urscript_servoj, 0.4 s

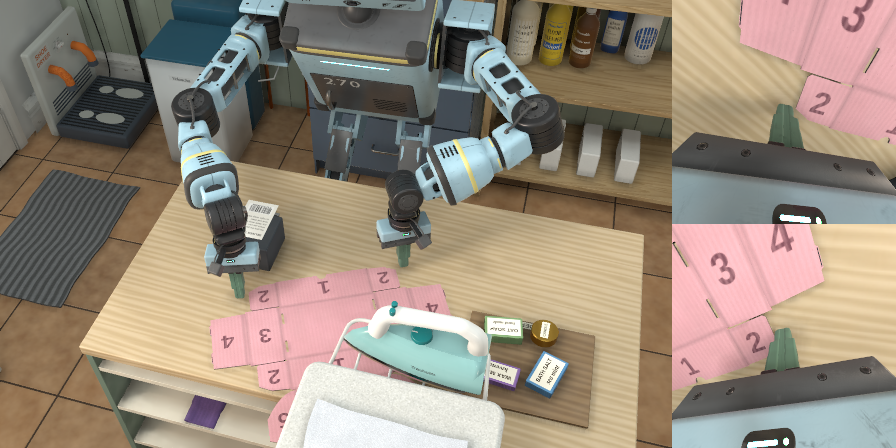R joints 114 17 -89 55 -98 74 -157, 697 -139 30, 17 9 -98, 26 -96 -4, 0. L joints 130 38 -112 103 -91 72 -88, 524 194 28, 5 3 -100, 47 -88 0, 0. Torso joints 335. Base. Camera 1644 390 1363, -65 -20 -73, -26 96 -4
servoj([1.9954, 0.2978, -1.5487, 0.9545, -1.7052, 1.2917, -2.7358]) # right
rq_move(255) # right
servoj([2.2634, 0.6639, -1.9621, 1.7931, -1.5954, 1.2498, -1.5297]) # left
rq_move(255) # left
set_torso([0.335])
set_base([0.000, 0.000, 0.0000])

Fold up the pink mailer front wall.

servoj([2.0068, 0.2781, -1.5559, 0.9777, -1.7113, 1.3334, -2.5536]) # right
servoj([2.2527, 0.5906, -1.9310, 1.6287, -1.5713, 1.2650, -1.6514]) # left
rq_move(158) # left
set_base([0.000, 0.000, 0.0004])
